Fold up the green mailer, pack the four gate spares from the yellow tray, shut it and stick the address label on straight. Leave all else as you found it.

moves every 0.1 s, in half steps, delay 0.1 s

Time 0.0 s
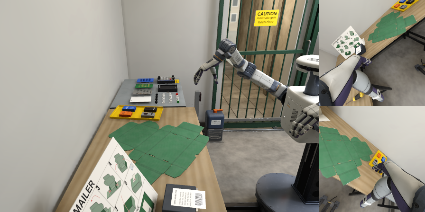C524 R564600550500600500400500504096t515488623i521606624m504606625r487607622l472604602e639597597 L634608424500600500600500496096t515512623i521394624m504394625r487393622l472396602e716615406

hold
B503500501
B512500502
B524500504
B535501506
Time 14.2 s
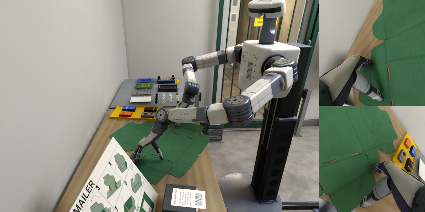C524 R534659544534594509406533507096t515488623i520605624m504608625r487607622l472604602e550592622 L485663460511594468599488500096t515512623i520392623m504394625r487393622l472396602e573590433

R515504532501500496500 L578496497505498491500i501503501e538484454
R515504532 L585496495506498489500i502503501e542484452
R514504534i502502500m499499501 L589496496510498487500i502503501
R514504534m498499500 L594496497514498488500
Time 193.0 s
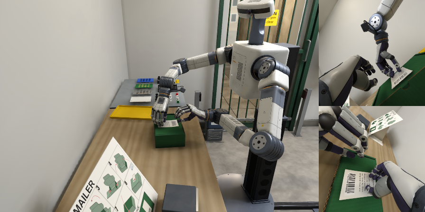C524 R500645518499600499462498408026t516528624i521568625m504569625r487572622l472574609e534593620 L519632501413548495548587489016t515469624i521438625m503437625r487437622l473435609e601620422

L472488392534526499500e552388416
L476492408528522499500e542406439
L484496439518514499500
L491498470511508499500
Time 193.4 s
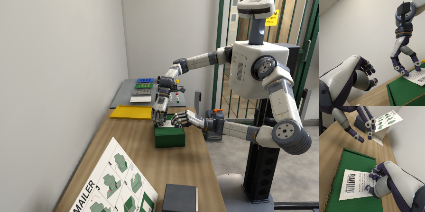C524 R500645518499600499462499408026t516527624i520568625m504569625r487572622l472574609e534593620 L515630484414547517548588498016t515469624i521438625m503437625r487437622l473435609e610602409

hold
hold
hold
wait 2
L496504502
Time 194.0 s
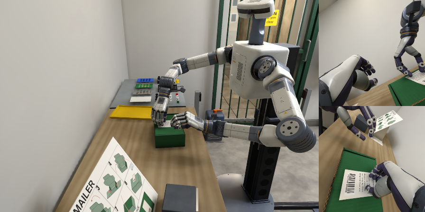C524 R500645518499600499462499408026t516527624i521569625m504569625r487572622l472574609e534593620 L514629483414547520548588499016t515469624i521438625m503437625r487437622l473435609e611601408

hold
hold
hold
R502498504 Lt500506500i500493500m501494500r500493500l500493500
R509486505 Lt500518500i500481500m501486500r500484500l499484501
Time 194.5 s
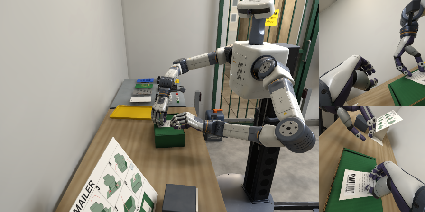C524 R500645518499600499462499408027t516527624i520569625m504569625r487572622l472574609e534593620 L514630483414547520548588499017t515469624i521438625m503437625r487437622l473435609e611601408

R532486505 Lt500529500i500471500m500473501r501476500l497472499
R551492506t500498500i500501500m500501500 Lt500526500i500475500m500478501r501480501l499477498
R542506505 Lm500483500r500485500l501487497
R519512502 Lm500492499r500491499l502495498
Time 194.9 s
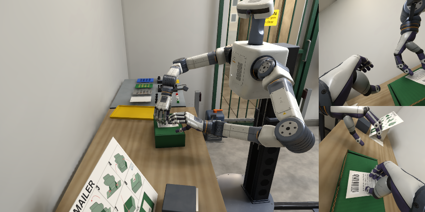C524 R507643520499600499462499408032t515523624i521571625m504571625r487572622l472574609e535593623 L514630483414547520548588499073t515497625i521408626m504411626r488412623l471407608e611601408

R503516500 Ll501498499
R498516499
hold
hold
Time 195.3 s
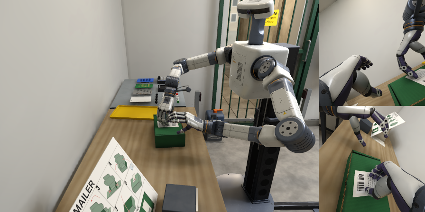C524 R508645520499600499462499408034t515522624i521571625m504570625r487572622l472574609e536594623 L514630483414547520548588499081t515501624i521406626m504406625r488406621l472404607e611601408

R503496502i501501500
R509486502m499501500
R526486502e500488510 L498500499
R540494504
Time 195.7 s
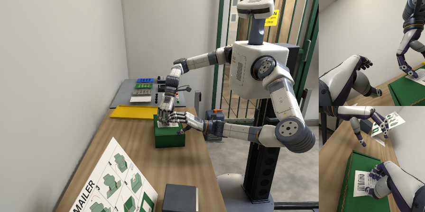C524 R509644520500600499462499408034t515522624i521572625m504571625r487572622l472574609e535593624 L514630483414547520548588499081t515501624i521406626m504406625r488406621l472404607e611601408

R533506503
R514512501m501500500
R502516501
R499516502
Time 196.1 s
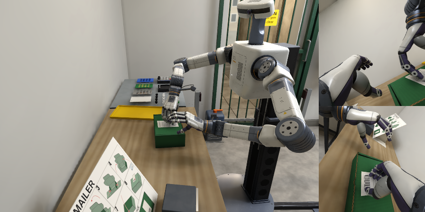C524 R515645520499600499462499408034t515522624i521572625m504571625r487572622l472574609e536594625 L514630483414547520548588499081t515501624i521406626m504406625r488406621l472404607e611601408

R500510500
hold
Ri499499500
Rm499500501
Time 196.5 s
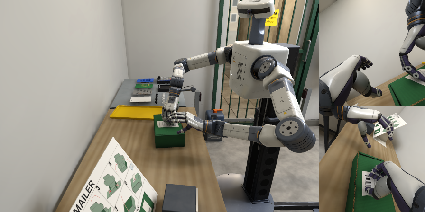C524 R515645520499600499462499408034t515522624i521571625m504571625r487572622l472574609e536594625 L514630483414547520548588499081t515501624i521406626m504406625r488406621l472404607e611601408

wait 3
R498490503t501495500i500506500m500507501r500506500l500506500
R497470508t501480500i500518500m500517501r500514501l500518499
R491452531496510499500t500476499i500522500m500525499r500522500l500521497
R489450560493520499500t500483500m500518499r500516500l500514497
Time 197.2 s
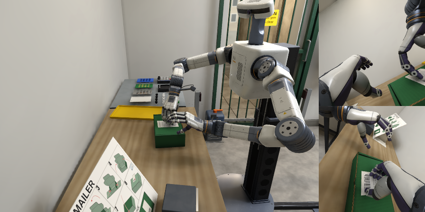C524 R514642521500600499461499408057t515511625i521582626m504582626r487582622l472587610e536592627 L514630483414547520548588499081t515501624i521406626m504406625r488406621l472404607e611601408

R485456585490528500500m500508499r500509499
R484462596487530500500t500499500
R483466601488532499500e554482597
R481468599488532499500e557478590
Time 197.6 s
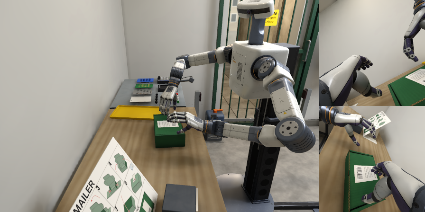C524 R511633538499600491444492417080t515499624i521594625m504595625r487594622l472595607e545589645 L514630483414547520548588499081t515501624i521406626m504406625r488406621l472404607e611601408

R481466596488532499500
R482468598488532499500
R483466601487532500500
R482468595487530500500
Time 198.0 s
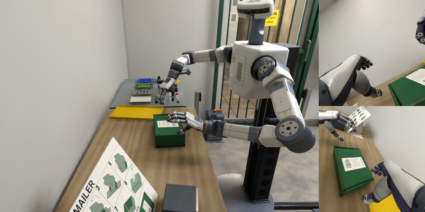C524 R507626558496599484427486433080t515499624i521594625m504595625r487594622l472595607e558585661 L514630483414547520548588499081t515501624i521406626m504406625r488406621l472404607e611601408

R486478570493522499500
R492486542496512499500
R496494515498506499500
hold
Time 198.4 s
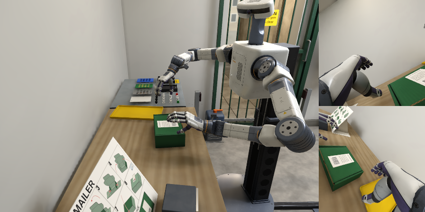C524 R505622570494598479419483444080t515499624i521594625m504595625r487594622l472595607e566583668 L514630483414547520548588499081t515501624i521406626m504406625r488406621l472404607e611601408

hold
hold
L504482482
L507464465
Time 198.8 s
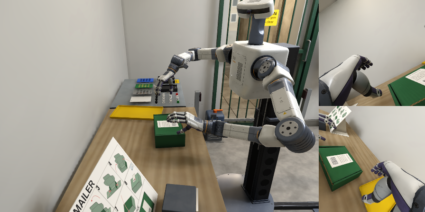C524 R505622570494598479418483445080t515499624i521594625m504595625r487594622l472595607e566583668 L514630483414547520548588499081t515501624i521406626m504406625r488406621l472404607e611600408

L511454453
L511454453
L510454455
L508456458
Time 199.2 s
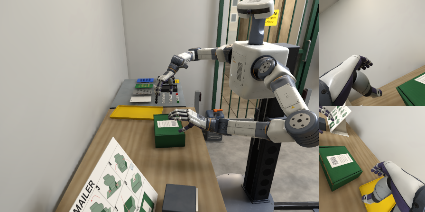C524 R505622570494598479418483445080t515499624i521594625m504595625r487594622l472595607e566583668 L516621474414547520548588499081t515501624i521406626m504406625r488406621l472404607e618589404

L506466469
L505480481
L502492491
hold
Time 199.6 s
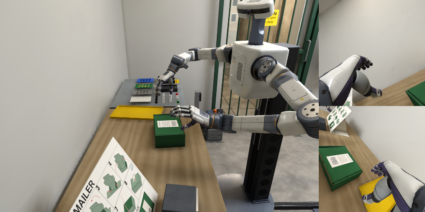C524 R505622570494598479418483445080t515499624i521594625m504595625r487594622l472595607e566583668 L517615468414547520548588499081t515501624i521406626m504405625r488406621l472404607e622582402

hold
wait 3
L503500500
hold
hold
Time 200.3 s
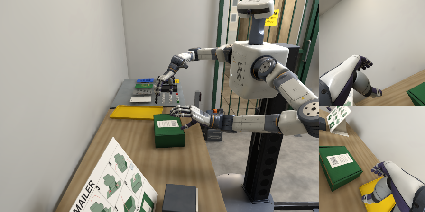C524 R505622570494598479418483445080t515499624i521594625m504595625r487594622l472595607e566583668 L517615468414547520548588499081t515501624i521406626m504405625r488406621l472404607e622582402

hold
hold
hold
hold
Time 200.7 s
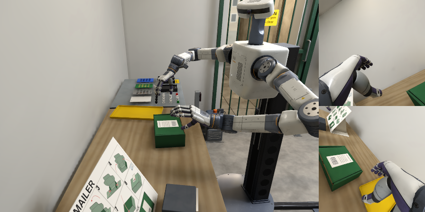C524 R505622570494598479418483445080t515499624i521594625m504595625r487594622l472595607e566583668 L517615468414547520548588499081t515501624i521406626m504405625r488406621l472404607e622582402

hold
hold
hold
hold
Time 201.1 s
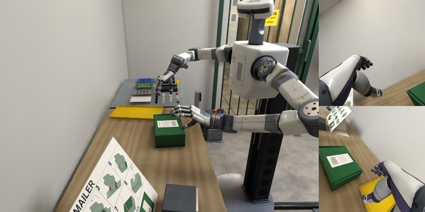C524 R505622570494598479418483445080t515499624i521594625m504595625r487594622l472595607e566583668 L517615468414547520548588499081t515501624i521406626m504405625r488406621l472404607e622582402

done
